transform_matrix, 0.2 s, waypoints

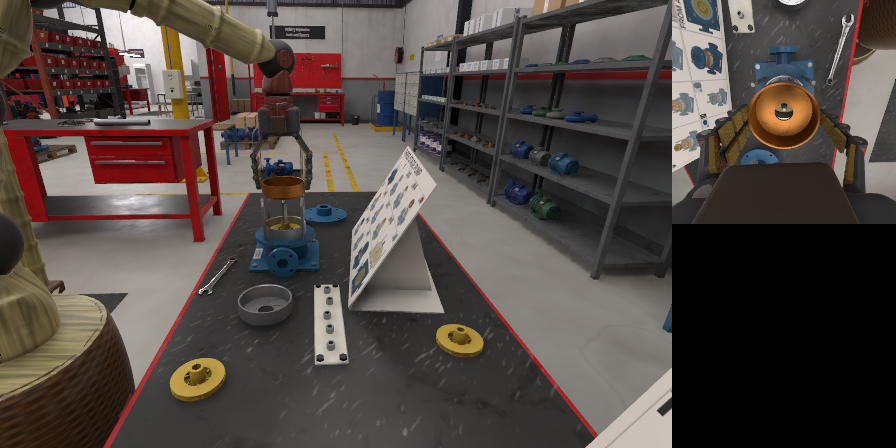R 531 278 198, 1 0 -100, -100 6 -1, 104. Camera 552 -614 435, 11 93 -36, 99 -12 1
matrix: -0.055 -0.998 0.011 0.531 -0.998 0.055 0.004 0.278 -0.004 -0.011 -1.000 0.198; gripper: 0.104

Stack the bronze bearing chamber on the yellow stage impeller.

matrix: -0.055 -0.998 0.012 0.532 -0.998 0.056 0.005 0.279 -0.006 -0.012 -1.000 0.165; gripper: 0.098
